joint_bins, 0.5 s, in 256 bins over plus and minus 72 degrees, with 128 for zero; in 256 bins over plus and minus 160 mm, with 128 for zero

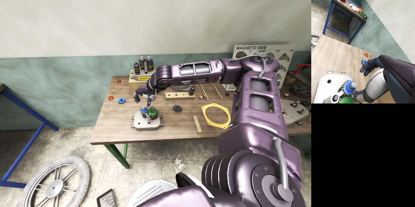R joints 101 64 -108 123 70 -48 37, 465 -157 156, -1 3 -100, 86 52 1, 45, tips 12 10 104, 20 68 105, 6 68 105, -8 34 55, -18 33 49. Torso joints 661. Base. Head -29 49. Camera 119 -40 560, 58 -31 -75, -48 -88 0

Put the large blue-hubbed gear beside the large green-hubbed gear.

127 119 130 119 126 126 135 194 128 122 128 128 134 128 128 135 128 128 128 128 128 128 128 128 128 128 128 128 128
